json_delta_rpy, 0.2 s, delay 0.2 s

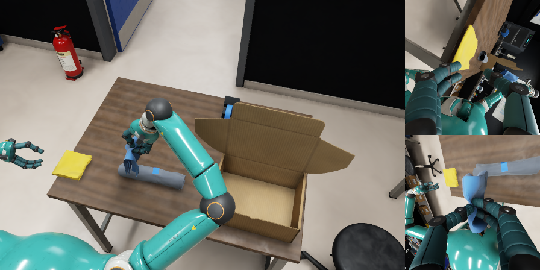R 451 -147 310, 3 46 -89, -7 -88 -46, 0, tips 0 -5 142, 12 8 145, -12 9 145. L 469 301 75, 22 -90 -39, 40 -28 87, 41, tips 0 30 146, 12 -28 147, -12 -28 147. Base. Camera -97 -480 1184, 59 11 -80, 20 -98 1

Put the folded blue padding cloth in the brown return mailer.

{"left": {"position": {"x": 6.0, "y": 3.9, "z": -13.6}, "rotation": {"roll": -3.4, "pitch": -4.8, "yaw": -3.8}, "grip": 0.33}}
